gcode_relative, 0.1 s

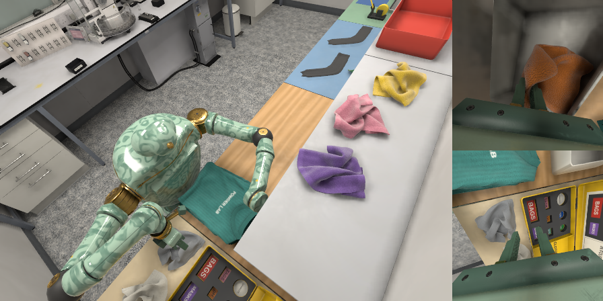R 405 -220 231, 26 0 -97, 97 1 26, 34. L 691 57 114, 69 0 -72, -72 1 -69, 11. Base. Camera 721 -200 1054, -41 39 -82, 80 59 -12

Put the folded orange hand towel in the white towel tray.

T2 G91 G1 X10.1 Y-0.6 Z-5.8 A0.1 B1.0 C0.0 S6.1
